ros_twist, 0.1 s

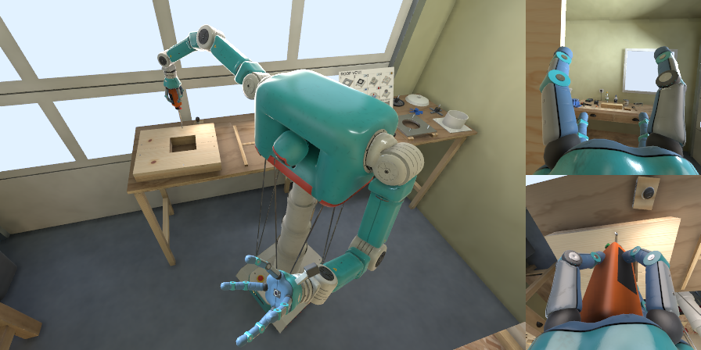R 153 -827 241, 2 -3 -100, -19 98 -3, 35, tips 0 -24 122, 24 0 121, 0 25 121, -24 0 122. L 515 280 419, 83 -24 51, -55 -52 65, 126, tips 0 73 123, 73 0 123, 0 -73 123, -73 0 123. Base. Camera 610 417 910, -47 -53 -70, -76 64 3

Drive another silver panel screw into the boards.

right_twist: {linear: {x: 0.000, y: 0.000, z: 0.000}, angular: {x: 0.00, y: 0.00, z: 0.00}}
right_gripper: {position: 0.020}
right_thumb: {thumb_x: 0.000, thumb_y: 0.000, thumb_z: 0.000}
right_index: {index_x: 0.000, index_y: 0.000, index_z: 0.000}
right_middle: {middle_x: 0.000, middle_y: 0.000, middle_z: 0.000}
right_ring: {ring_x: 0.000, ring_y: 0.000, ring_z: 0.000}
left_twist: {linear: {x: 0.000, y: 0.000, z: 0.000}, angular: {x: 0.00, y: 0.00, z: 0.00}}
left_gripper: {position: 0.126}
left_thumb: {thumb_x: 0.000, thumb_y: 0.000, thumb_z: 0.000}
left_index: {index_x: 0.000, index_y: 0.000, index_z: 0.000}
left_middle: {middle_x: 0.000, middle_y: 0.000, middle_z: 0.000}
left_ring: {ring_x: 0.000, ring_y: 0.000, ring_z: 0.000}
cmd_vel: {linear: {x: 0.000, y: 0.000}, angular: {z: 0.00}}
